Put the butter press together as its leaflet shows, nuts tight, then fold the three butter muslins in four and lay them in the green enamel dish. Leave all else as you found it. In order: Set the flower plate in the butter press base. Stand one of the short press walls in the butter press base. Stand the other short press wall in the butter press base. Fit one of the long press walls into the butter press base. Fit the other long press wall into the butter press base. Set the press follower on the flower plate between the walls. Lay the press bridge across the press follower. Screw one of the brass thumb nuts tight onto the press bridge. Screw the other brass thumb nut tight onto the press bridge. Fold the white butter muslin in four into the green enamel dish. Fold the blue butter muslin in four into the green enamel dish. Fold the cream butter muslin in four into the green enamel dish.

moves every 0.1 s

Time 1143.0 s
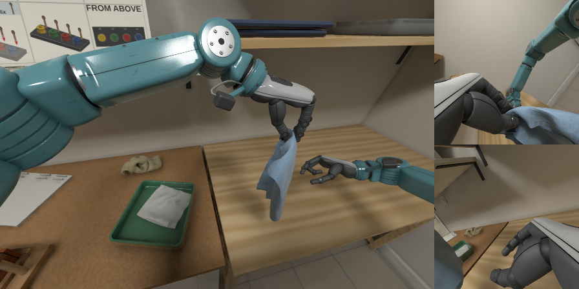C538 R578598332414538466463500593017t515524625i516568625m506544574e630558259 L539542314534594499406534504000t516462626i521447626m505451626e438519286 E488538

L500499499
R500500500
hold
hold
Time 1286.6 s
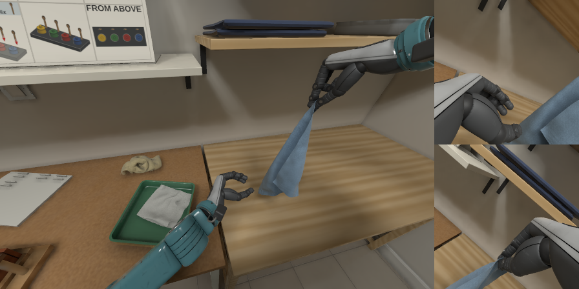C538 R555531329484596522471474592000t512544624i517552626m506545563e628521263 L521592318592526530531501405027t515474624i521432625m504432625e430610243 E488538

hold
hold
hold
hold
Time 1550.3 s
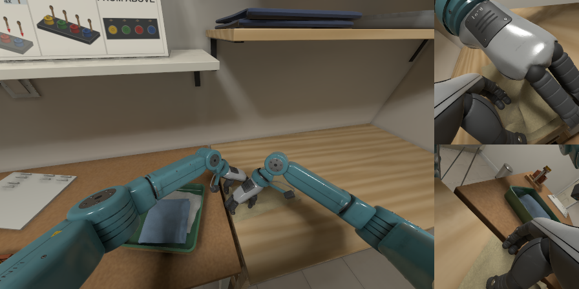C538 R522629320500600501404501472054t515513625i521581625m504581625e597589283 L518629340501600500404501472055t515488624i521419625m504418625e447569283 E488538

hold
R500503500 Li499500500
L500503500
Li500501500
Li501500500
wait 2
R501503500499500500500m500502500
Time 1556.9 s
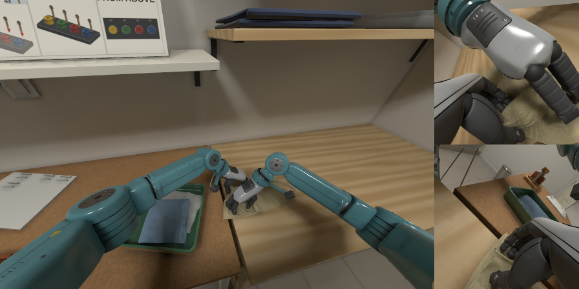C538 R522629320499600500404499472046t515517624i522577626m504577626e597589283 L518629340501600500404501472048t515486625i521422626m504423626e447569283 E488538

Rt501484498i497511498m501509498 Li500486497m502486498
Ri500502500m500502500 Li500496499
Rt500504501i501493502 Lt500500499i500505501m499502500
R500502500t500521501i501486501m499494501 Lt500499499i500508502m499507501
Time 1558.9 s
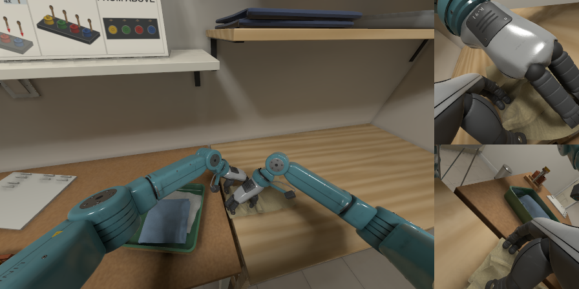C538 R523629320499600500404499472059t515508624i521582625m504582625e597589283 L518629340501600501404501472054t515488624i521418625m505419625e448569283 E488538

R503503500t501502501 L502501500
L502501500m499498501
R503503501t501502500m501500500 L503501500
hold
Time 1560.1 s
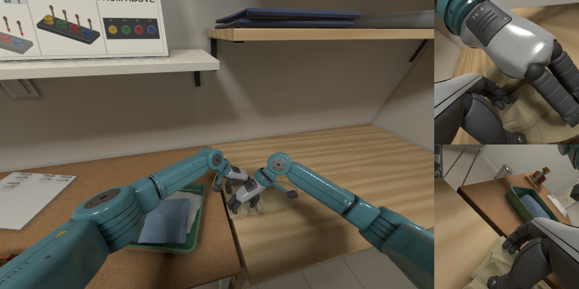C538 R524629320499600501404500472053t515514624i521582625m504582625e598588283 L520629340501600501404501471055t515488624i521418625m504418625e450569283 E488538

L501501500
hold
Rt501497500
L501502500
Rt501496500
Rt501496501 Lm500497501
hold
Rt501497501
hold
R501503500500500500500t500503500i500495500m500496500
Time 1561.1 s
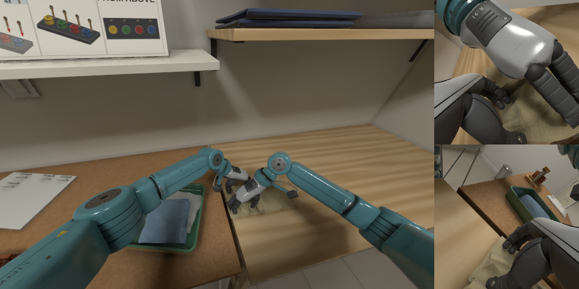C538 R524629320499600501404500472056t516511625i521582625m504582625e598588283 L520629340501600501404501472055t515488624i521418625m504418625e450569283 E488538

Rt500509499i500490500m500490500
R501502500t500511499i500495500m500490500 L500501500
R499502500499500500500t500510500i500496500m500495500
R497502500t500504500i500497500m500497500
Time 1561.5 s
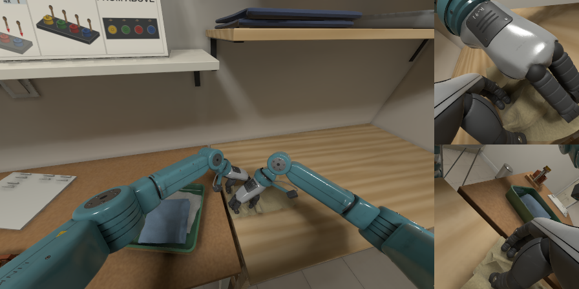C538 R524629320500600500404500472039t515520624i521574625m504573625e598588283 L520629340501600501404501471055t515488624i521418625m504418626e450569283 E488538

R496502499t500503500
R497502499t500507499i500496500m500497500
R497502499t501519496i500489498m500493498
R497502499t502528492i500484496m500490497
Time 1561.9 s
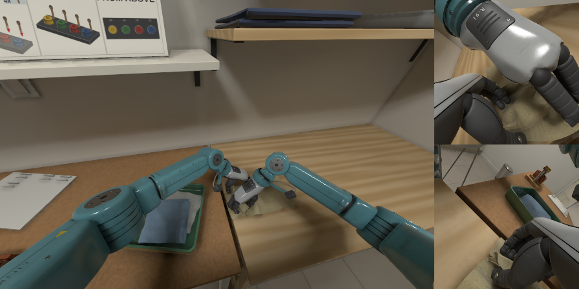C538 R523629320500600500404500472021t516531623i521565624m504567624e597589283 L520629340501600501404501472055t515488624i521418625m504418626e450569283 E488538

R497502499t502520495m500492498
R497501500t501505499i500496499m500496500
R498501500t500495502i500501501m500499501
R499502500t500493503i500502502m500500501 L500500500m500498500
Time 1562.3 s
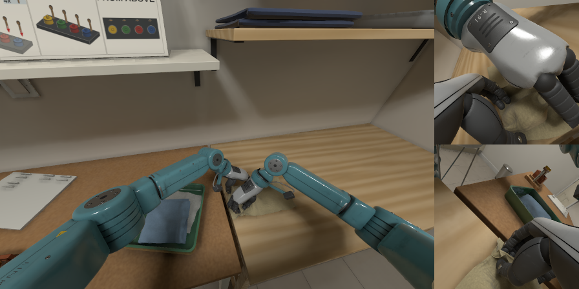C538 R522629319500600500404500472006t516539621i521559623m505561623e597589283 L520629340501600500404501472055t515488624i521418625m504417626e450569283 E488538

R500503500t499493503i500502502m500500501 L501501500
Rt499494502 L501501500m500499500
Rt499495502i500503501
Rt499495502m500500501
Rt499495502i500504501 Lm500501500
Rt499494502
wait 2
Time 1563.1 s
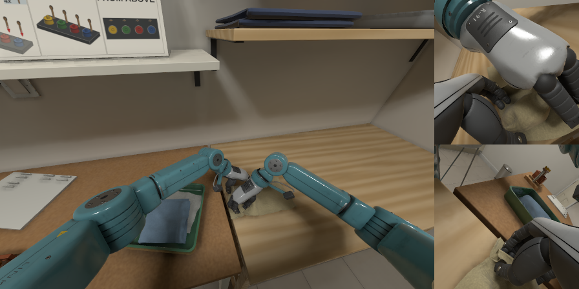C538 R522629320500600500404500472010t516536623i521561624m505561625e597589283 L520629340501600500404501472055t515488624i521418625m504417625e450569283 E488538

hold
L500501500500500499500
R501503500 L500502500m500501500
hold
L500502501
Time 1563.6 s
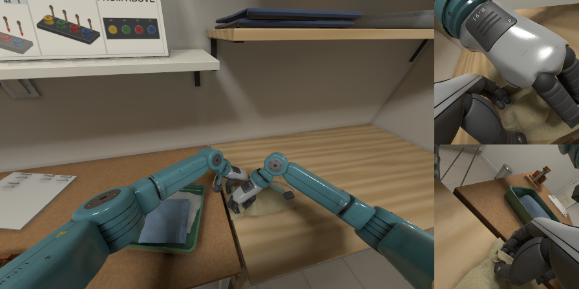C538 R522629319500600500404500472011t515535623i521562625m505561625e597589283 L520629340502600501404502472055t515488624i521418625m504418625e449569283 E488538

Lt500500501m500501500
Lt500500501
L500503500
R501504500
L499503500
hold
L499502501
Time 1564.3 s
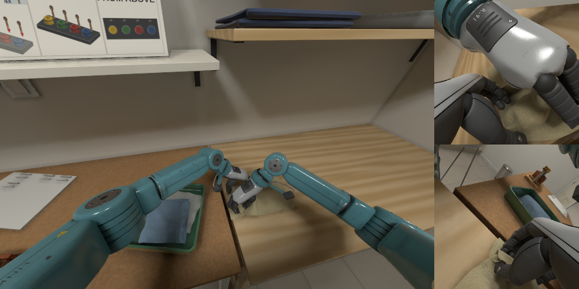C538 R522629319500600500404500472011t515535623i521562625m505561625e597589283 L520629340501600500404501472055t515488625i521418625m504418625e450569283 E488538

R501503501
Lt500501500
R501503500
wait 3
L500503500t499501499
hold
R501504500
L499502500m500499500
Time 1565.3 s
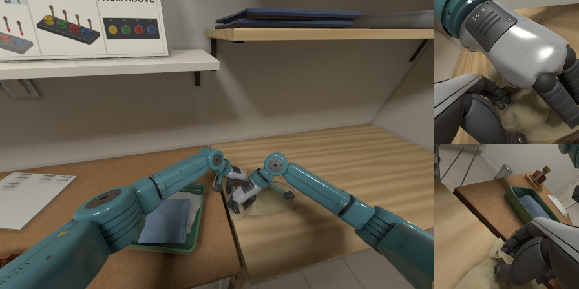C538 R522629320500600500404500472012t515535623i521562625m505561625e597589283 L521629340502600501404502472055t515489624i521418625m504419625e450569283 E488538

hold
hold
R501503500
L500503501t500501500
Lt500501501
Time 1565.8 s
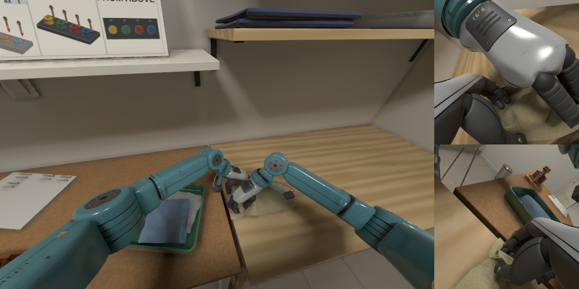C538 R522629319500600500404500472012t515535623i521562625m505561625e597589283 L520629340502600501404502472056t515489624i521418625m504418625e450569283 E488538

Li500501500
L499502500m500499501
R501504500
Lm500501500
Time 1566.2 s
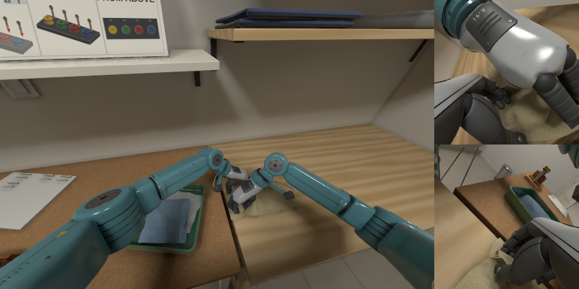C538 R522629319500600500404500472012t515535623i521562625m505561625e597589283 L520629340502600500404502472055t515488625i521419625m504418626e450569283 E488538

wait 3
Lt500499500i500501500m500501500
Rt501503499i500496499m500497499 Lt500496500i500505500m500505500
Rt502513496i500489497m500494498 Lt500495500
Rt503523491i499483494m500491497 Li500505500m500505500
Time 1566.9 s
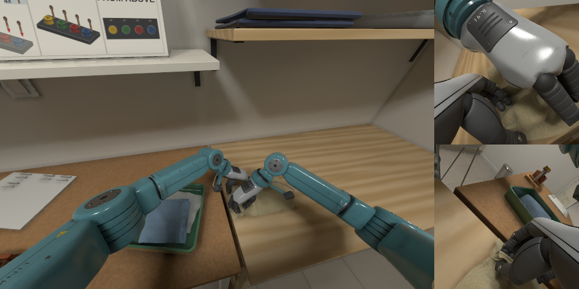C538 R522629319500600500404500472002t516540622i521557623m504557624e597589283 L520629340501600500404501472050t515487625i521423625m504423625e450569283 E488538

Rt503521491m500492497 Li500505500m500505500
Rt502519491i499487494 Lt500495500i500505500m500505500
Rt503520491i500486494m500493497 Lt500495500i500505500m500505500
Lt500495500i500505500m500505500
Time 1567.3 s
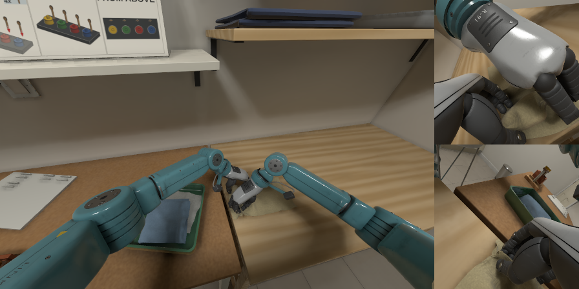C538 R522629320500600500404500472000t516541621i521557623m504556624e597589283 L520629340501600500404501472042t515485625i521429625m504429625e450569283 E488538

R500504500i500485494m500492497 Lt500495500i500505500m500505500
Rt502520491 Lt500494500i500505500m500505500
Ri498485494m501492497 Lt500494500i500505500m500505500
R501504500t502521491 Lt500493499i500505500m500505500
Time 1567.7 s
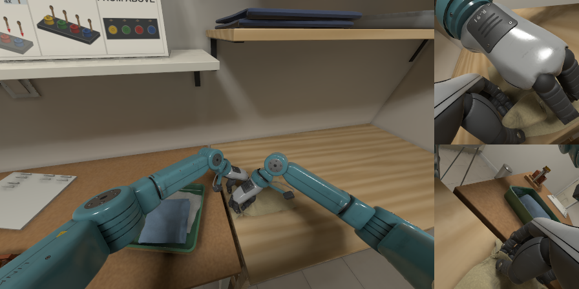C538 R522629320500600500404500472000t516541622i522556624m504555624e597589283 L520629340501600500404501472033t515483625i521435625m504435625e450569283 E488538

Ri498484494 Lt500492499i500505500m500505500
R501504500m500492496 Li500505500m500505500
Rt502522490 Lt500494500i500505500m500505500
R501503500i498483493m500491496 Lt500496500i500505500m500505500
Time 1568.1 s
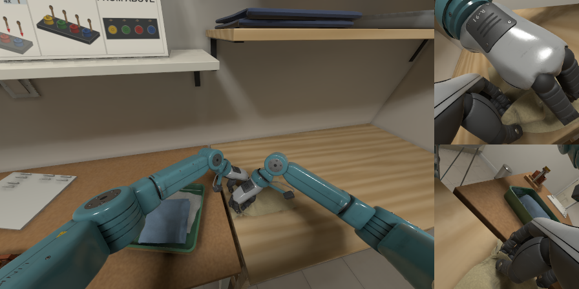C538 R522629320499600500404500472000t516541622i522556624m503555624e597589283 L520629340502600501404502472020t515475624i521440626m504441625e450569283 E488538

Rt502523490m501491496 Lt500496500i500505500m500505500
R501504500 Lt500495500i500506500m500505500
Rm501491496 Lt500495500i500506500m500505500
Ri497482492 Lt500495500i500506500m500505500
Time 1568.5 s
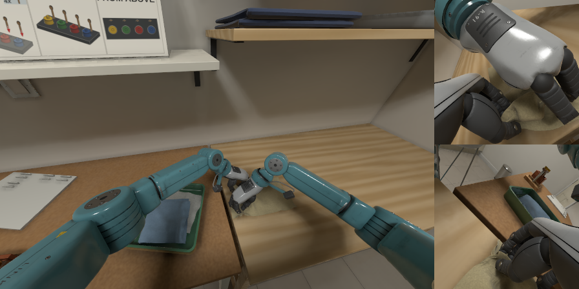C538 R522629320499600500404500472000t517541622i523556625m504555625e597589283 L520629340502600501404502472009t515470624i521446626m504447625e449569283 E488538

Rt502524489m501490495 L499504500t500495500i500506499m500505500
Lt500495500i500507498m500505500
L499503501t500494500m500505500
R500503500 Lt500493500i500503499m500501500
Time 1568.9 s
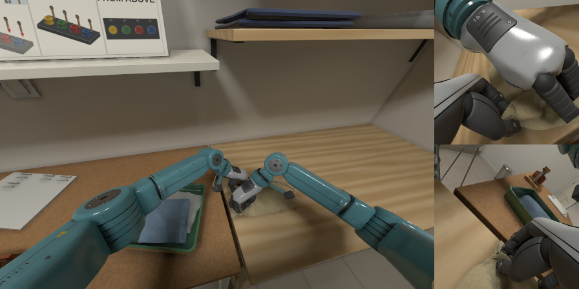C538 R522629320500600500404500472000t516541622i521557625m505555625e597589283 L521629340502600501404502472002t515468625i522451625m504451626e450569283 E488538

Lt501489497i499505498m500504498
Lt502477492i498514494m501508496
R501504501 L500503500t503468486i497520490m501511494
Lt503467486i498520490m501511494
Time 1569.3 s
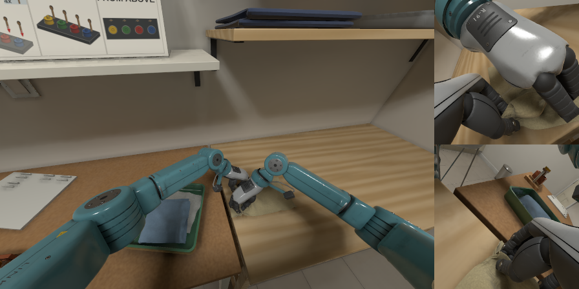C538 R522629320500600500404500472000t516541623i521557625m505555625e597589283 L520629340502600501404502472000t515466625i519452625m504453625e450569283 E488538

Li500520490
hold
Lt503467485
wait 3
R500503500 L500501500
R500501500 L499500500
R500499500 L499498500e498494502
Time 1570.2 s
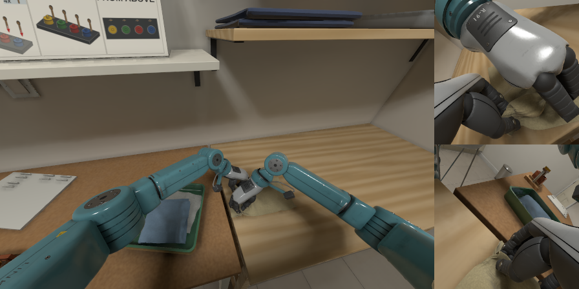C538 R522629319500600500404500472000t516541623i521557625m505555625e597589283 L520629340502600500404502472000t516466625i521452625m503453625e449569283 E488538

R499497500 L499495500500501501500e497491503
R499495500 L498494500e497493503
R499494500 L498494500
R499493500500501500500 L498494500
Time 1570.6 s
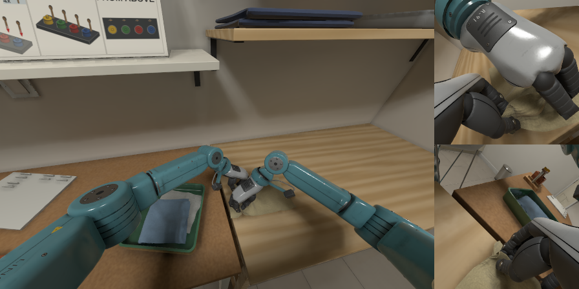C538 R521627319500600500404500472000t516541623i521557625m505554625e597589284 L519627340501600501404501473000t516466625i521452625m503454625e448567284 E488538

R499494500 L499494499
R499494500 L499494500500501500500
R499494500 L499494500
R499494500 L499494500
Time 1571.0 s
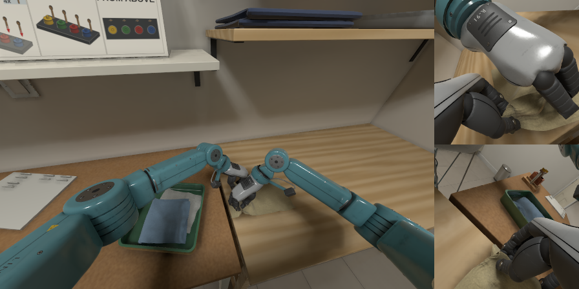C538 R521624319500600500404500473000t516541623i521557625m505554625e597588284 L519624340501600501404501473000t516466625i521452625m503454625e446565285 E488538

R499494500 L499494500
R499495500500501500500 L499495500499500500500
R499497500 L499497500
hold
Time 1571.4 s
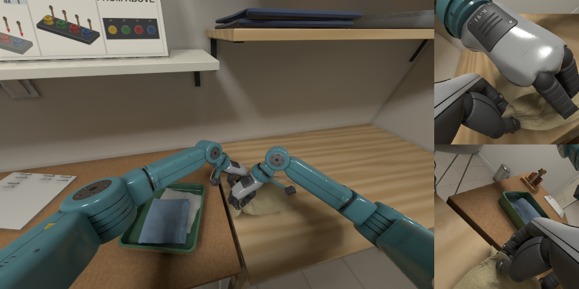C538 R521622319500600500404500474000t516541623i521557625m505554625e597587285 L519622340501600500404501473000t516466625i521452625m503454625e446565285 E488538

hold
R500500500
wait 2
R499499500 L499499499
R499497499 L499497499
R498496499 L498496500
